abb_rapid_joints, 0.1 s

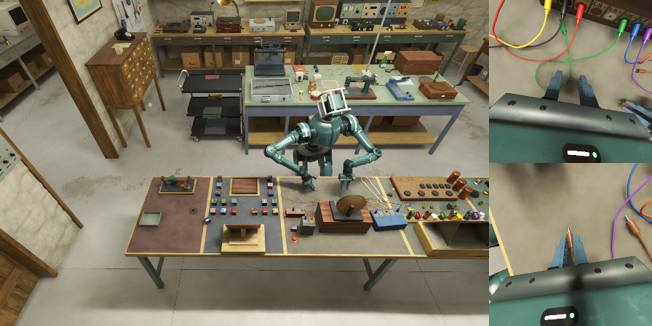R joints 80 73 -116 126 -114 29 -3, 360 -193 831, 27 50 -82, 89 -46 1, 11. L joints 71 17 -77 99 -124 91 62, 480 -2 918, 30 -8 -95, -26 -97 0, 31. Torso joints 394. Base. Camera 1552 -1057 2500, -69 16 -71, 25 97 -2
T_ROB_R: MoveAbsJ [79.6,72.7,-115.8,126.2,-114.0,29.0,-3.3], vmax, fine, tool0;
T_ROB_R: g_MoveTo 11.5;
T_ROB_L: MoveAbsJ [70.5,17.0,-77.0,98.6,-123.9,90.9,61.6], vmax, fine, tool0;
T_ROB_L: g_MoveTo 31.5;
Set_torso [393.8];
Set_base [0.0,0.0,0.0];

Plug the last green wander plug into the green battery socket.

T_ROB_R: MoveAbsJ [76.4,75.1,-115.9,129.8,-120.5,28.6,0.5], vmax, fine, tool0;
T_ROB_R: g_MoveTo 0.0;
Set_base [0.1,0.0,0.0];
